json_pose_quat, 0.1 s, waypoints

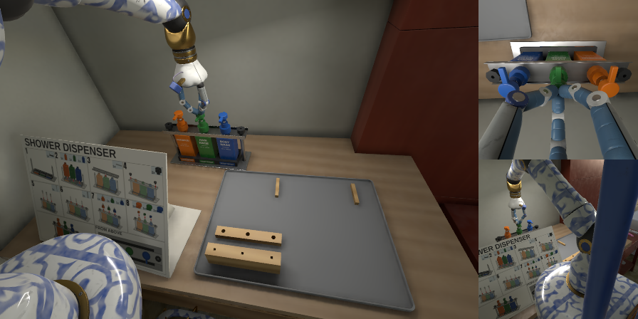R 634 -54 208, 2 0 -100, 54 84 1, 3, tips 0 -9 146, 8 5 146, -9 5 146. Base. Camera 77 -324 538, 71 21 -68, 20 -98 -9
{"arm": {"position": [0.634, -0.054, 0.208], "rotation": [0.008, 0.281, 0.960, 0.003], "gripper": 0.003, "thumb": [0.000, -0.009, 0.146], "index": [0.008, 0.005, 0.146], "middle": [-0.009, 0.005, 0.146]}, "base": [0.000, 0.000, 0.000]}

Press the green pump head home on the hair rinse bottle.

{"arm": {"position": [0.633, -0.054, 0.192], "rotation": [0.001, 0.281, 0.960, 0.001], "gripper": 0.000, "thumb": [0.000, -0.002, 0.142], "index": [-0.002, -0.001, 0.140], "middle": [0.002, -0.001, 0.140]}}
